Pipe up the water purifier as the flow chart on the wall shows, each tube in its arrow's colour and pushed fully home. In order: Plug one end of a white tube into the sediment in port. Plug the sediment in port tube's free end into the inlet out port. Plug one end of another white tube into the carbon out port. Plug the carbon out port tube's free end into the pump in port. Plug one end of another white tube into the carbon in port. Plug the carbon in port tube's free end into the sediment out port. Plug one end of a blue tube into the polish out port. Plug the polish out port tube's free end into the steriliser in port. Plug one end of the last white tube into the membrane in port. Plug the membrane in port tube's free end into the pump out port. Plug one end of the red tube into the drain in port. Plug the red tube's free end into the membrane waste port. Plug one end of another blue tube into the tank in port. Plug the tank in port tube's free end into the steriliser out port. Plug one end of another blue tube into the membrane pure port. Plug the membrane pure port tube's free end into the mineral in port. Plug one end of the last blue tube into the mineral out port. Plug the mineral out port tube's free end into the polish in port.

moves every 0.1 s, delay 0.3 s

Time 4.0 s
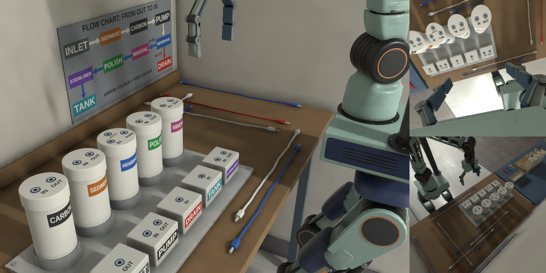C529 R507565469500600500549501587138e592487485

hold
R500497500
R500490500e500491500
R500482500e500482500
R500477500e500478500
R500476500e500479500
R500478500e500480500
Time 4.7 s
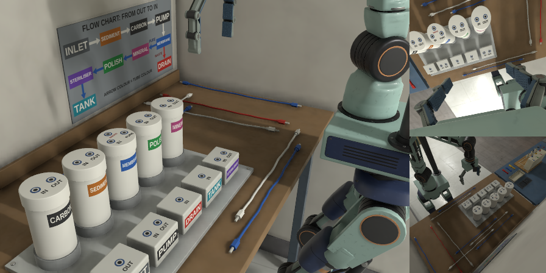C529 R507562469500600500549501587138e592486485

R500480500e500480500
R500485500e500480500
R500493500e499486500
hold
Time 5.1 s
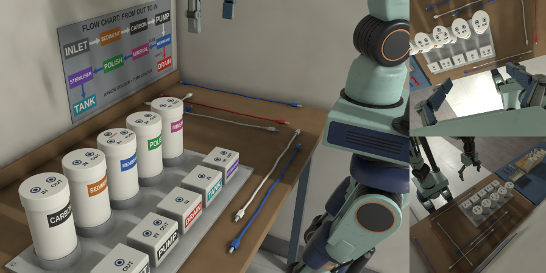C529 R507552469500600500549501587138e592476485

R500500500
hold
hold
hold
